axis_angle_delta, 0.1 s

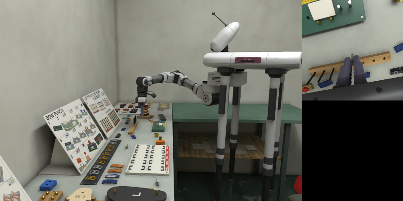R 644 243 114, 1 1 -100, -47 88 0, 7. Base. Camera -300 1601 516, 53 -83 -18, -84 -54 -1

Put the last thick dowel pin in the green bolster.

position: -2.4 -6.2 0.0; rotation: -0.43 0.90 -0.06 0.5; gripper: 0.0
base: 0.0 0.0 0.0
